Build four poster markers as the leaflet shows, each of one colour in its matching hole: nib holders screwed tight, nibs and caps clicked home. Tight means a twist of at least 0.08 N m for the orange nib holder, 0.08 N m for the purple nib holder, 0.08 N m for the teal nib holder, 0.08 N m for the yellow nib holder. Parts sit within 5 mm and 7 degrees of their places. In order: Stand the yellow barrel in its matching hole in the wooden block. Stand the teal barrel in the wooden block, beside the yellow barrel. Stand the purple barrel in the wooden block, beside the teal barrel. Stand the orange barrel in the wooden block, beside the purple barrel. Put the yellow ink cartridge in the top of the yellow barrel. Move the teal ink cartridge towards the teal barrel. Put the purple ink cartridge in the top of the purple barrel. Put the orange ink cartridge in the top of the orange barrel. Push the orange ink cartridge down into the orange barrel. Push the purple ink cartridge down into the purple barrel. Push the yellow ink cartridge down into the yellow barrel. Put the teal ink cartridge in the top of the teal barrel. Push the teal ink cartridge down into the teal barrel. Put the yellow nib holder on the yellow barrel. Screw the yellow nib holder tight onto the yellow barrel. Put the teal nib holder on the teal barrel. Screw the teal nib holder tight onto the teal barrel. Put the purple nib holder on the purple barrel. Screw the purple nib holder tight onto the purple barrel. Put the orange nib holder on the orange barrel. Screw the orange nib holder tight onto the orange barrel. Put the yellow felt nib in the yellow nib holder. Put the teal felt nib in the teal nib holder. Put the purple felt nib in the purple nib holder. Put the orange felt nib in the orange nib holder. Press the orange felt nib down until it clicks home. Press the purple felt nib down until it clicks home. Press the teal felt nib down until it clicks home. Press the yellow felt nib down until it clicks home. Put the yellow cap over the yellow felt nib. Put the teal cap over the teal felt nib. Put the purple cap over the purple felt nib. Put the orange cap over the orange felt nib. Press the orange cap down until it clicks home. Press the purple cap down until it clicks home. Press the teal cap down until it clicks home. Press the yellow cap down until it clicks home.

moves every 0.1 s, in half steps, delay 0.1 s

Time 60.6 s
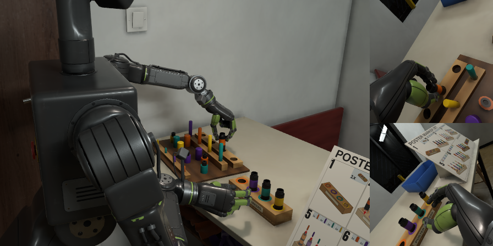C521 R543637482566528570573500432032t515523624i523570626m506571625r490540566l479539560e502637393 L539638580500600500400500499018t515470624i524437625m506437626r490460565l478460559e446571558

L500418483500490500500t500492498m500505498r500500497
L506424455500482500500t500491498i500504499r500500497l501499498
L513444426501474502500m500506498l500500498
L517464408501470502500t500490498r500500497l500500498
